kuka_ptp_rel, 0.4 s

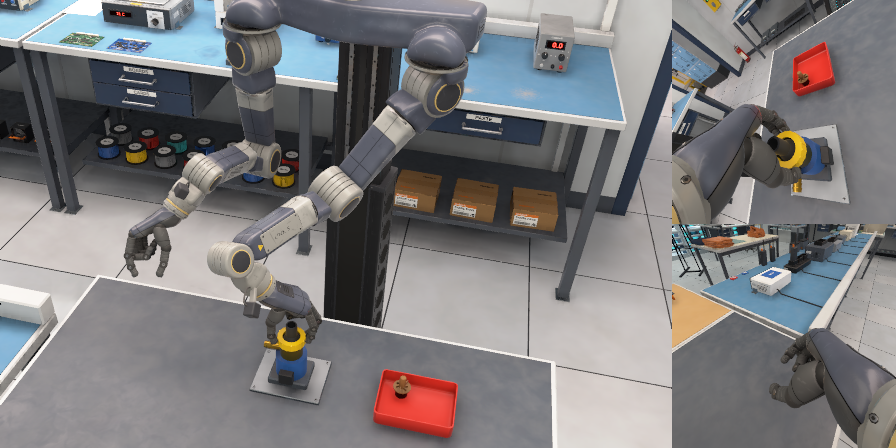R joints -69 -1 66 109 -25 -66 82, 503 -247 190, 52 24 -82, 42 -91 0, 22, tips 15 21 124, 16 72 125, 6 43 74, -10 40 66, -21 39 60. L joints -37 50 29 41 -45 -116 138, 485 85 123, 0 0 -100, 57 -82 0, 53, tips 15 -10 124, 24 -78 126, 6 -79 125, -10 -40 66, -21 -39 59. Torso joints 797. Base. Camera 1399 536 1167, -75 -30 -60, -40 92 4

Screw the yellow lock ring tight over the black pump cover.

R: GRIP(21.8)
L: PTP_REL {A1 0.08, A2 0.20, A3 -0.02, A4 -0.31, A5 -0.01, A6 0.07, A7 0.09}
L: GRIP(35.7)
L: SET_thumb({thumb_x 0.1, thumb_y -14.5, thumb_z -1.9})
L: SET_index({index_x -0.9, index_y 8.7, index_z -1.2})
L: SET_middle({middle_x -0.1, middle_y 6.5, middle_z -1.5})
L: SET_ring({ring_x 0.0, ring_y 0.1, ring_z -5.0})
L: SET_little({little_x 0.8, little_y -0.5, little_z -4.3})
